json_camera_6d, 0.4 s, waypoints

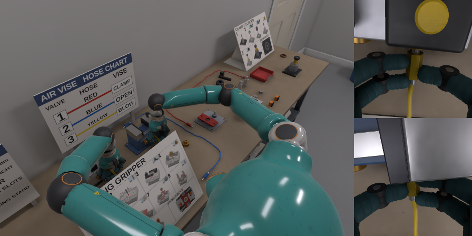R -88 105 1138, -2 72 69, 71 -48 52, 6, tips 0 -13 130, 12 11 131, -12 9 131. L -263 237 999, -2 73 68, 64 -51 57, 6, tips 0 13 128, 12 -12 131, -12 -10 130. Base. Camera 884, -1 -74 -67
{"right": {"position": [-0.088, 0.105, 1.138], "rotation": [-0.703, -0.502, 0.504, 0.711, -0.475, 0.518], "gripper": 0.006, "thumb": [0.000, -0.013, 0.130], "index": [0.012, 0.011, 0.131], "middle": [-0.012, 0.009, 0.131]}, "left": {"position": [-0.263, 0.237, 0.999], "rotation": [-0.769, -0.447, 0.456, 0.639, -0.513, 0.574], "gripper": 0.006, "thumb": [0.000, 0.013, 0.128], "index": [0.012, -0.012, 0.131], "middle": [-0.012, -0.010, 0.130]}, "base": [0.000, 0.000, 0.000]}

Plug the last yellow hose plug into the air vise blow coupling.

{"right": {"position": [-0.099, 0.097, 1.146], "rotation": [-0.701, -0.508, 0.501, 0.713, -0.473, 0.518], "gripper": 0.000, "thumb": [0.000, 0.007, 0.115], "index": [0.012, -0.008, 0.120], "middle": [-0.012, -0.008, 0.120]}, "left": {"position": [-0.275, 0.230, 1.007], "rotation": [-0.770, -0.450, 0.452, 0.637, -0.514, 0.574], "gripper": 0.000, "thumb": [0.000, -0.005, 0.116], "index": [0.012, 0.006, 0.120], "middle": [-0.012, 0.006, 0.120]}, "base": [0.000, 0.000, 0.000]}
